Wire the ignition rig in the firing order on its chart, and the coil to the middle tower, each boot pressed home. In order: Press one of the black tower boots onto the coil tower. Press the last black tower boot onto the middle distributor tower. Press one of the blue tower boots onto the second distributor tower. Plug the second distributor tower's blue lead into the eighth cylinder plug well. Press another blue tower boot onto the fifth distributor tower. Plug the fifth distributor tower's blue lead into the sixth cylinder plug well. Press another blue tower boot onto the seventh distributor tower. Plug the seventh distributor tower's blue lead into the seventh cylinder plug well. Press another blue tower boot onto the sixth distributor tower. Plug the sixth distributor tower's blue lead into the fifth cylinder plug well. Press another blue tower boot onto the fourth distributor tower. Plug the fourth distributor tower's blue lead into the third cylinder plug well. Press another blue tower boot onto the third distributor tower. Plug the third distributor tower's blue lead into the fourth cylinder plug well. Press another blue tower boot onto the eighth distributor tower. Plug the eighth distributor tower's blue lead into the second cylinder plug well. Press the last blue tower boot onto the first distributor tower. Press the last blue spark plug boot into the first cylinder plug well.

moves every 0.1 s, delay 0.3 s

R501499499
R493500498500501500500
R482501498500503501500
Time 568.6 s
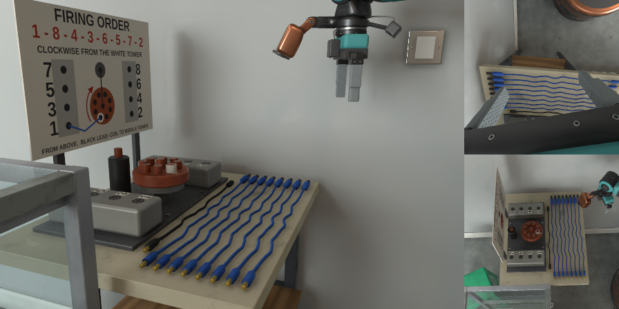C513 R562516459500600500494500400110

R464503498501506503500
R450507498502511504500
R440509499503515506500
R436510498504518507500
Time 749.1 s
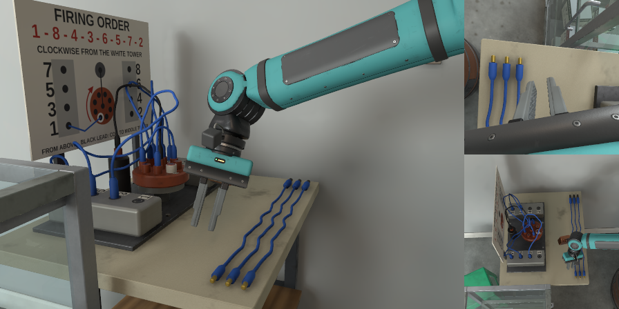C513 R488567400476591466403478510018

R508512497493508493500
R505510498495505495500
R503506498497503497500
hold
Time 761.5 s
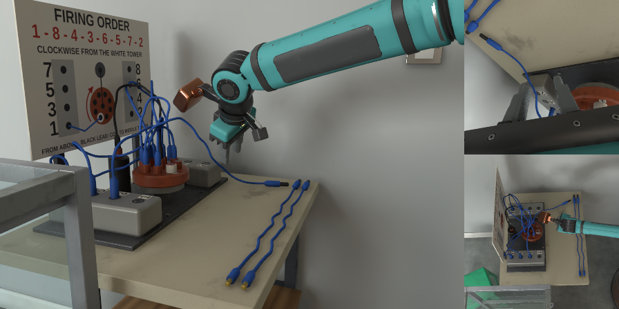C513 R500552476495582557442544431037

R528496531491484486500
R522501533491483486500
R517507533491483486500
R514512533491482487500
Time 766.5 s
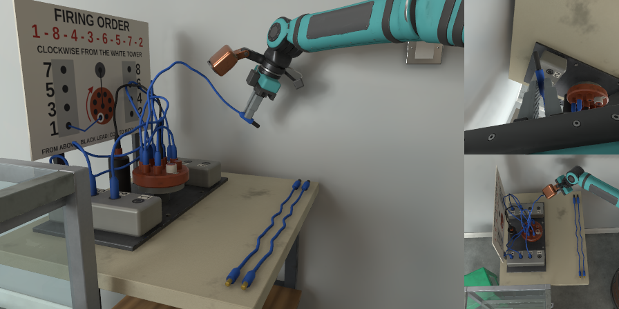C513 R507531514455587523516532407009

R455488508489502522500
R467509510489503522500
R477529510489505521500
R480541509490506521500
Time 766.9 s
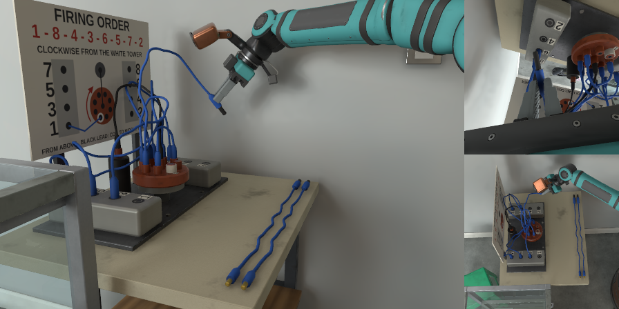C513 R486521515435574515507526404009

R480548507490507520500
R479552507491508520500
R480550506492507518500
R482544505494506515500
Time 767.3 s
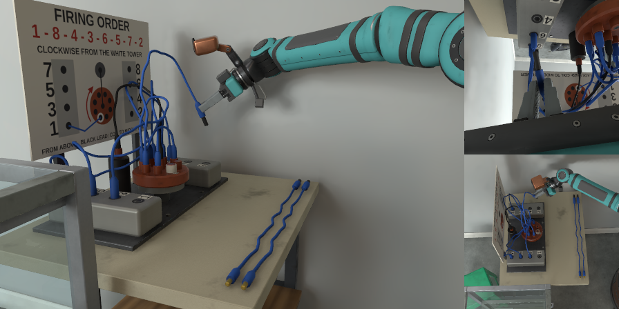C513 R477530519419557510497514401009

R487532503496504511500
R491522501497503507500
R495512500498502504500
hold
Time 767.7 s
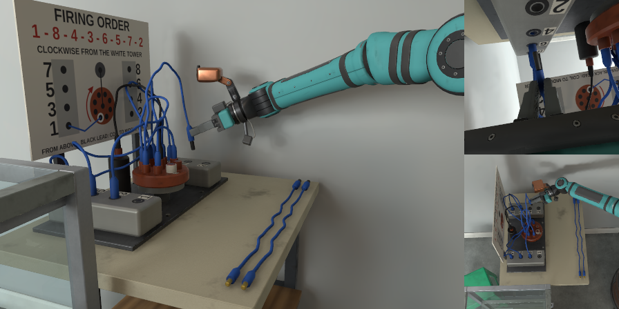C513 R470547521409540513487503401009

hold
hold
hold
hold
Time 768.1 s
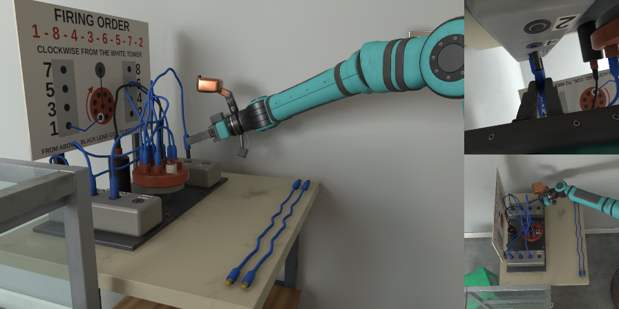C513 R468552522408536514485500401012

hold
R501499499501500503500
R502499498502500507500
R503500498502500509500
R503500498
R502500499
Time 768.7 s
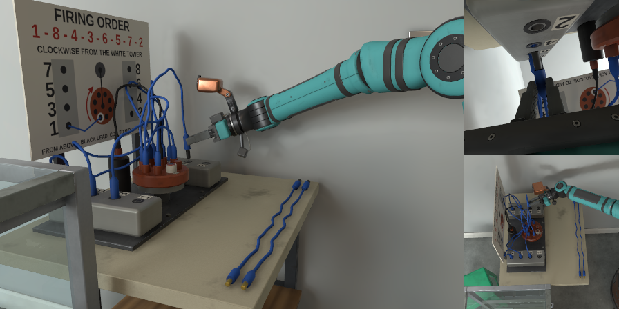C513 R468552522408535514485500401015

R501503499500500501500
R501504499
R501505499
R501504500
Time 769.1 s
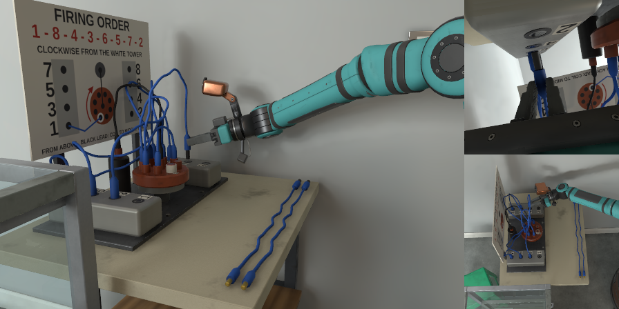C513 R468553521405528514485501401015

R500503500
hold
R500501498
R501502497
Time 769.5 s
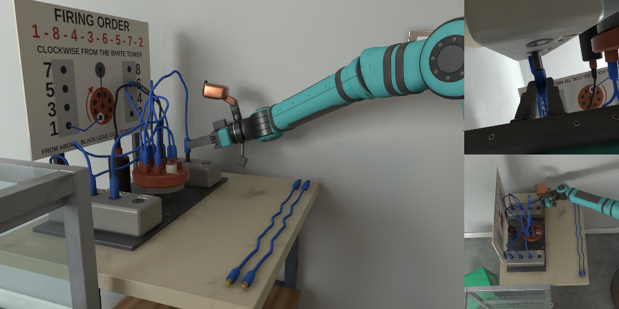C513 R468555521405528514485500401015

R502502499
R502501500
R502501500
R501503499
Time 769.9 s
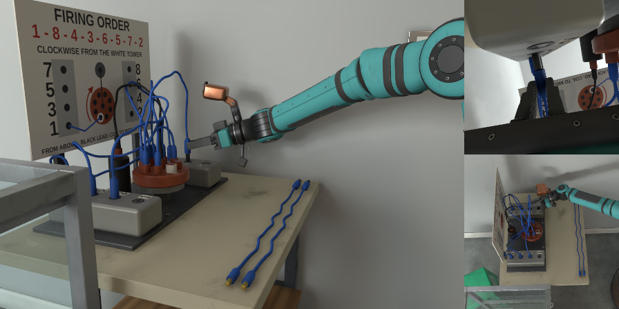C513 R468556521405527515485500401015

R500505499
R500506499
R500507499
R500508499
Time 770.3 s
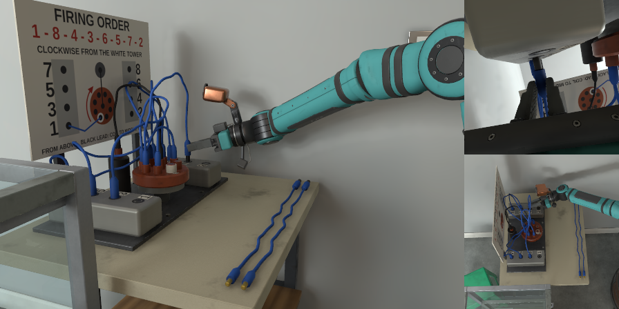C513 R468557521405527514485500401015

R501508499
R501508499
R500510500
R500511500
